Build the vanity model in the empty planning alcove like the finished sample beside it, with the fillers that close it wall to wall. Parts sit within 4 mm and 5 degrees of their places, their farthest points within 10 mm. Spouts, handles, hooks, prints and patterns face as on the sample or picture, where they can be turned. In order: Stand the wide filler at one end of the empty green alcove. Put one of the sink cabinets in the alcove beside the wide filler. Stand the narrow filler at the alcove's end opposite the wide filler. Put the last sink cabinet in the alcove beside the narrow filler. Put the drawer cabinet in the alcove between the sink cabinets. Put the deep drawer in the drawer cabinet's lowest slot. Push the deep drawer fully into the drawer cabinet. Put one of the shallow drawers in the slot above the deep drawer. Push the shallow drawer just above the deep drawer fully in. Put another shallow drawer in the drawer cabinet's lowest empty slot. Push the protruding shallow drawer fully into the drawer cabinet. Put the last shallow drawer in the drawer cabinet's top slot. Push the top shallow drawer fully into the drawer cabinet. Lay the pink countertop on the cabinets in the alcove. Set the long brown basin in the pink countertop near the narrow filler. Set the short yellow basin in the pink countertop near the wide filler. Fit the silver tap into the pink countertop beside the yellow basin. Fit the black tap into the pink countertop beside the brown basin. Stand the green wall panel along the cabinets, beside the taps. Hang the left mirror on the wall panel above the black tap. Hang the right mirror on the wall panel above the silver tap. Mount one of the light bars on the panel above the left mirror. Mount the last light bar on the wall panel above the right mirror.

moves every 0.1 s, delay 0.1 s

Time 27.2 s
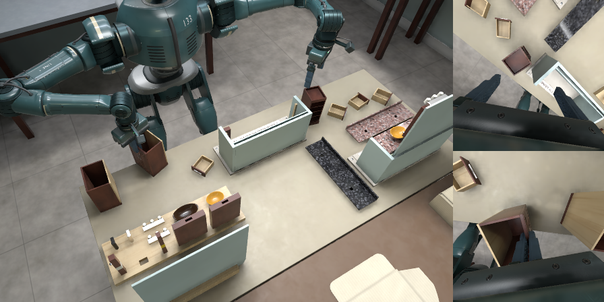C554 R422732416500600500436500423005e347665412 L575701475501600500449501414110e568664549

R501485500
R501483500
R500484500
R500489500e497492502
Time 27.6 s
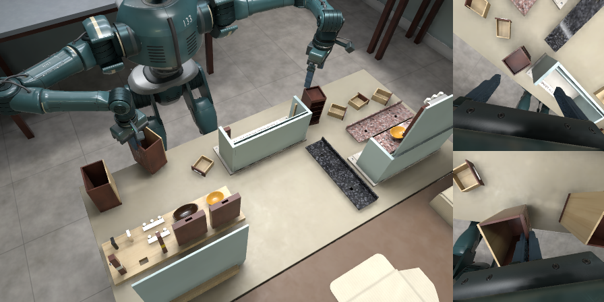C554 R422727416500600500436500423005e347664412 L575701475501600500449501414110e568664549

R500495500e498495501
hold
hold
hold
